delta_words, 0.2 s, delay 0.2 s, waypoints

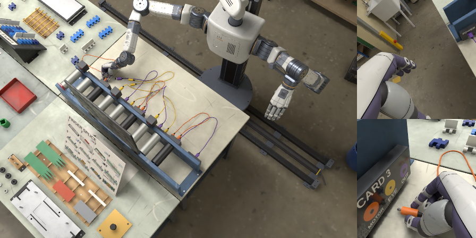R -520 1866 1045, -33 79 -51, -84 0 54, 5, tips 17 31 125, 16 58 126, 6 44 74, -10 41 66, -21 39 60. L 393 1463 657, 0 100 0, 52 0 85, 96, tips 15 12 123, 21 -106 124, 4 -106 125, -13 -107 122, -28 -104 102. Base. Camera 1880, -3 93 38, 100 3 0

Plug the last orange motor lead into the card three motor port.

R down 1 away 1 tipaway 0 close 5t501522492i504480491m500500498r500500497l500500497 L left 1 tipaway 0 B500501500
